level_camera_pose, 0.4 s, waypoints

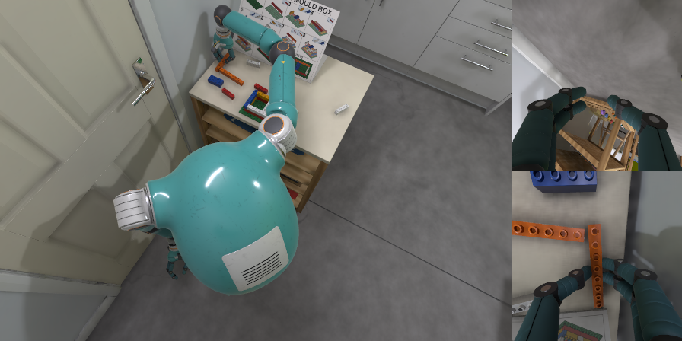R -126 1045 1016, -7 100 3, -88 -7 47, 10, tips 0 -14 144, 12 13 146, -12 13 146. L -354 1594 133, 6 66 -75, 78 43 44, 30, tips 0 24 146, 12 -23 147, -12 -23 147. Base. Camera 1828, 2 91 40, 100 -2 0
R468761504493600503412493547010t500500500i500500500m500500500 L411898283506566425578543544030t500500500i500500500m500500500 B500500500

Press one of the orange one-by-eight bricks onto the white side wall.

R468761504493600503412493547000t500524486i500478490m500477489 L411899283506566425578543544030t500500499
